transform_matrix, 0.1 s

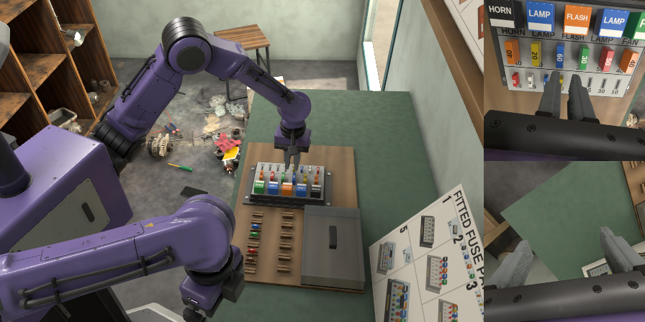R 489 3 293, 0 0 -100, 0 100 0, 94. L 387 548 90, 0 0 -100, -98 -22 0, 15. Base. Camera 701 -223 905, -39 61 -69, 88 47 -7
right matrix: -1.000 0.002 -0.001 0.489 0.002 1.000 0.000 0.003 0.001 0.000 -1.000 0.293; gripper: 0.094
left matrix: 0.219 -0.976 0.002 0.387 -0.976 -0.219 -0.002 0.548 0.002 -0.001 -1.000 0.090; gripper: 0.015
base: 0.000 0.000 0.000

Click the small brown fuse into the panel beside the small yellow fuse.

right matrix: -1.000 0.002 0.000 0.489 0.002 1.000 0.001 0.002 0.000 0.001 -1.000 0.293
left matrix: 0.020 -1.000 0.001 0.390 -1.000 -0.020 -0.002 0.503 0.002 -0.001 -1.000 0.095
